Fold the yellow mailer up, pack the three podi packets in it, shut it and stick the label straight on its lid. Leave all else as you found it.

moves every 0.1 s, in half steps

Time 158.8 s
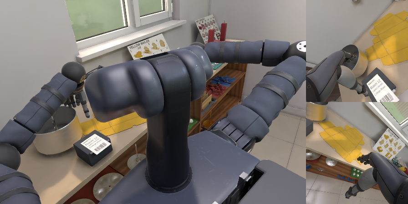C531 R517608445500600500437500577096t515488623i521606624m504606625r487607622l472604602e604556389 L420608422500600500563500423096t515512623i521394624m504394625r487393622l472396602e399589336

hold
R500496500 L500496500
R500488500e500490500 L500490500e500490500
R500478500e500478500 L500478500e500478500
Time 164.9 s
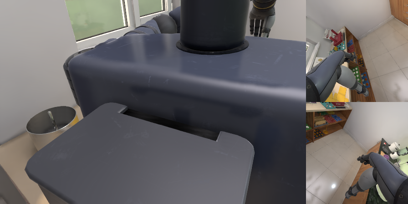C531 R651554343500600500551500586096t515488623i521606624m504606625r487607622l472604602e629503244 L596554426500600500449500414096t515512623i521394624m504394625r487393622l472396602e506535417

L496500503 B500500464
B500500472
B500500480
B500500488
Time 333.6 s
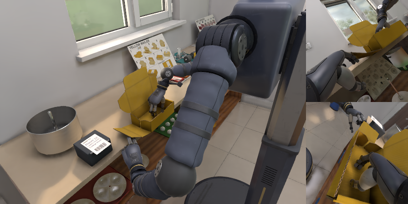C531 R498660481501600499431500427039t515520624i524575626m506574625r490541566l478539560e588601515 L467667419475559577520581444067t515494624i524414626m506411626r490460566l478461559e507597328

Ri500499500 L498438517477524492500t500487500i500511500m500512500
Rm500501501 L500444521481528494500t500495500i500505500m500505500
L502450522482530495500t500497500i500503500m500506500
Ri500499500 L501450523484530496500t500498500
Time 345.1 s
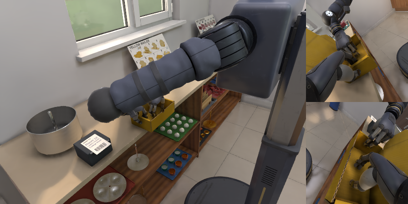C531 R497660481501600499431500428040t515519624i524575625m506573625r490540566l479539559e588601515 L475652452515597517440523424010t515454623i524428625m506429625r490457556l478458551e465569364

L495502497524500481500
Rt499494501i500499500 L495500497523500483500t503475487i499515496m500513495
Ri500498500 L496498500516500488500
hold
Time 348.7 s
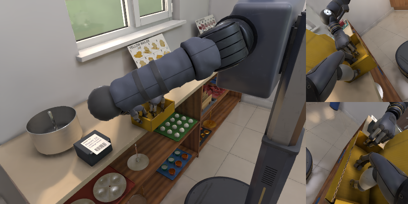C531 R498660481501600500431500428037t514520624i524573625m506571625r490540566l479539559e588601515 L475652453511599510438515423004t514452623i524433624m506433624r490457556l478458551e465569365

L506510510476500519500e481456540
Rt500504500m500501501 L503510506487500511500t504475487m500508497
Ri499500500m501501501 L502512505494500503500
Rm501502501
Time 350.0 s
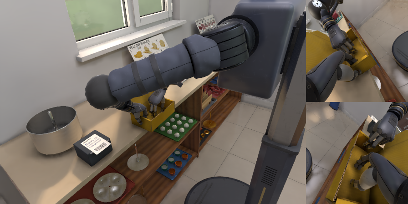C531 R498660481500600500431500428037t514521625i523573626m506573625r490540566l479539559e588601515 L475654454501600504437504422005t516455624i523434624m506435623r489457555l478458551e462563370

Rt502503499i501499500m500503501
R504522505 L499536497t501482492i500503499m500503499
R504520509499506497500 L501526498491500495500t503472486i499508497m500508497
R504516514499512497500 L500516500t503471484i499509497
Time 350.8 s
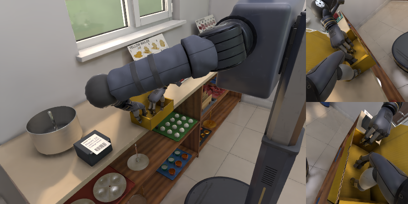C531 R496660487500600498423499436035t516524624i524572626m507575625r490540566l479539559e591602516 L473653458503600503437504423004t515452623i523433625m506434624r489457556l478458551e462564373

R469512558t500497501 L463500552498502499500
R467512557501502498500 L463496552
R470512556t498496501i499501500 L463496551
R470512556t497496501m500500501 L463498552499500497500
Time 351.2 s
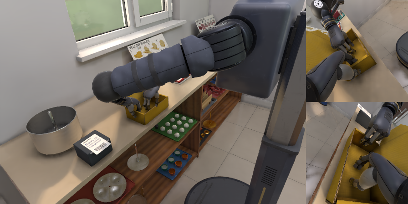C531 R489660497500600498423499436034t518523624i524572626m506574625r490540566l479539559e583599516 L466653468503600502436503423004t515452624i523433625m506434624r489457556l478458551e463566384

R469512558501502498500t496495500 L463498552
R467512557 L461498552500502500500
R470512556501502498500t495495500 L461500552
R474512552t496496500m499500500 L466500545
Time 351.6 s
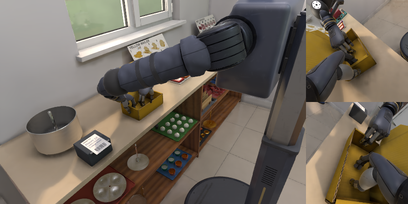C531 R480660509500600497422499437037t516521624i523573626m507573625r490540566l479539559e573594514 L457653480503600502435504424004t515452623i523433625m506433624r489457556l478458551e468570399

R486512534t496496500 L480498528
hold
Rt496496501
hold
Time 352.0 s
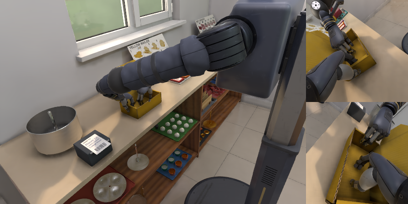C531 R479660511500600498422499437038t515520624i523573626m506573625r490540566l479539559e569592513 L456653482503600502435503424004t515452623i523433625m506433624r489457557l478458551e470571404

R504504505 L498502499t503480491i499509498m500508497
R503472506 Lt501494498i500503499m500503499
R503434506e522482535 Lt500501500i500499500m500499500
R504410505t501501500 Lt500502500i500498500m500498500
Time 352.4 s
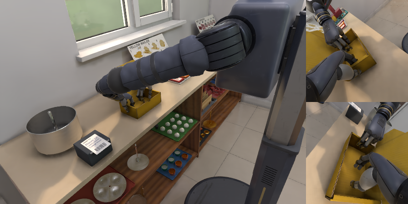C531 R480650513501600498422500438041t512517625i523573626m506573625r490540566l479539559e572590517 L455653483503600502435503424007t515454624i523432625m506432624r489457556l478458551e470571404

R511412506500498500500t503503500 L503496499t500503500i500497500m500496500
R528428515500490500500 L504478505t500505500i500495500m500495500r500500501
R548444524500480500500 L505456507t500524500i500487501m500487501r500501502l500501501
R564458533498474499500m501500500 L504436505t500524500r500502506l501503504
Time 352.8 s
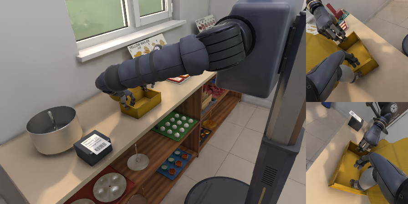C531 R485637515501600499427500432038t515520625i523573626m506573625r490540566l479539559e579586525 L456648483503600502435504424020t515461624i523426625m506426625r489457557l478458551e468568403

R564472533497474501500 L504424493i501493500m500494501r500501504l501502506
R540486519497484501500 L510428465496496503500t500509500i501501500m500501500l501500504
R513496505500494500500 L513446446494494503500i501505500m500505500r501502504l500500503
R501500498501498498500 L508472461t500502500i500506500m501505500
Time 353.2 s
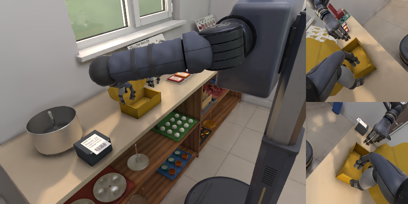C531 R495633520500600498436499423038t515520625i523573626m507573625r490540566l479539559e585585529 L458633476501600500437500422044t515481624i524422626m506422625r490460563l478460557e462556391

L500492487l500500502
Lr500500502l501500502
Ll501501502
hold
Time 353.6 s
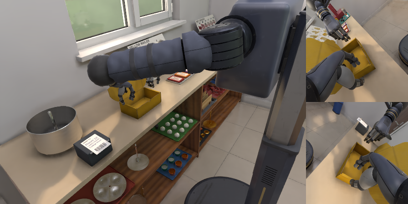C531 R494633520501600498436499423038t515520625i523573626m507573625r490540566l479539559e584585529 L458632476501600499437500422042t515482624i524425625m507425625r490461566l479461559e461555389

L501500498
R500498496 L502498496r500499500
hold
hold
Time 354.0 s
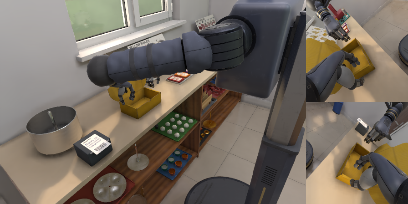C531 R494633520501600498436499423038t515520625i523573626m507573625r490540566l479539559e584585529 L458632475501600499437500422042t515482624i524425625m507425625r490460566l479461560e461555389

R502500501
hold
hold
Lt500501500i500498500
Lt500507502i500491502m499495501r499500503l500500501
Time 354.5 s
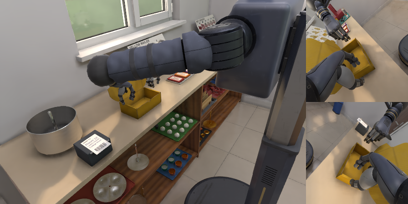C531 R495633520501600498436499423038t515520625i523573626m507573625r490540566l479539559e584585529 L458632475501600499437500422043t515482624i524424625m507425625r490460566l479461560e461555389

Lt500518501i499480501m499485501r499499525l501502514
Lt500523500i498477500m498478501r497473551l499490538
Lt500524497i497479497m498478500r496448552l494460547
Lm498482498r498436531l491439531
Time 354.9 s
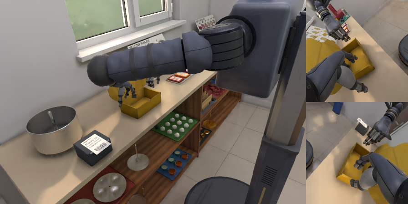C531 R495633520501600498436499423038t515520625i523573626m507573625r490540566l479539559e584585529 L458632475501600499437500422093t515507624i522398625m505401627r487426621l476441606e461555389

Lr500456507l494447507
Li500497499m500495499r501483498
Lr500493498l501489495
Lr500496499
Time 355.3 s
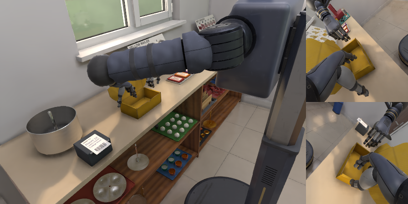C531 R495633520501600498436499423038t515520625i523573626m507573625r490540566l479539559e584585529 L458632475501600499437500422096t515512623i521396625m504394625r487396622l472399604e461555389

Rt500499500i500502500
Rt500492501i500511502m499506501r500499505l500499501 Ll500498499
Rt500480501i499523501m499517502r499503528l502496514
Rt500474499i498525499m498525501r497530552l498512540
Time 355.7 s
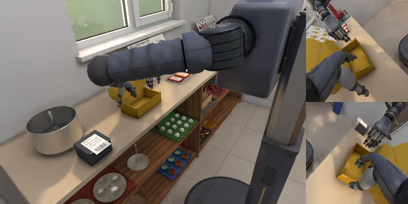C531 R495633520501600498436499423054t515513626i523584628m506579626r490539573l479537562e584585529 L458632475501600499437500422096t515512623i521395625m504394625r487393621l472397603e461555389

Rt500475497i498522497m498526499r495562549l493545547 Ll500499499
Rm498518498r497564528l492562530
Rr501536506l493553506
Rr502515498l499526495
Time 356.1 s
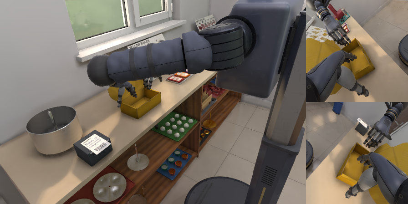C531 R495633520501600498436499423096t515488623i522605624m504606625r487602623l471597606e584585529 L458632475501600499437500422096t515512623i521395625m504394625r487393621l472396602e461555389

Rl501509496
Rl501505497
hold
hold
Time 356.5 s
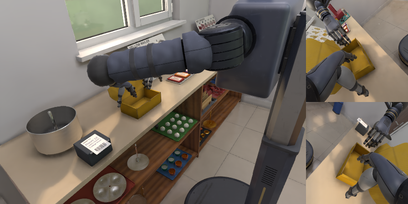C531 R495633520501600498436499423096t515488623i521606624m504606625r488606622l472602603e584585529 L458632475501600499437500422096t515512623i521395625m504394625r487393621l472396602e461555389

hold
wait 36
L504484459501490503500
L508468418502482505500
L511460399502480505500
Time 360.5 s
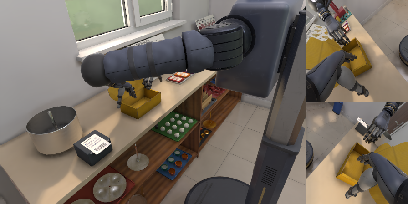C531 R495633520501600498436499423096t515488623i521606624m504606625r488606622l472602603e584585529 L458630470500600499441499419096t515512623i521395625m504394625r487393621l472396602e459551378

L516460399503480504500
L516462404503480504500
Re500500500 L514464407500480504500e523458394
L511464408500480504500
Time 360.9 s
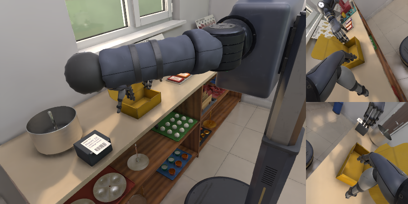C531 R495633520501600498436499423096t515488623i521606624m504606625r488606622l472602603e584585529 L462621445495600501456499410096t515512623i521395625m504394625r487393621l472396602e462541353

L512462406500480504500
L513462405500480504500
L513462405500480504500
L513464405500480504500
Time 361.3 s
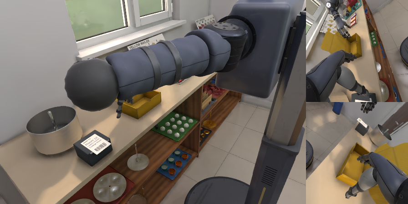C531 R495633519501600498436499423096t515488623i521606624m504606625r488606622l472602603e584585529 L464612424491600501471498404096t515512623i521395625m504394625r487393621l472396602e475539328

L512464406502480505500
L510462405502480505500
L510462405500480504500
L512464406500480504500
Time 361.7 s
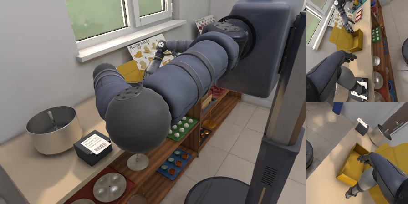C531 R495633520501600498436499423096t515488623i521606624m504606625r488606622l472602603e584585529 L466604404486599501486499401096t515512623i521395625m504394625r487393621l472396602e497544307

L512464406500480504500e617536443
L510462405500480504500e620538456
L510462405500480504500e617532468
L511464404500480504500e612528481
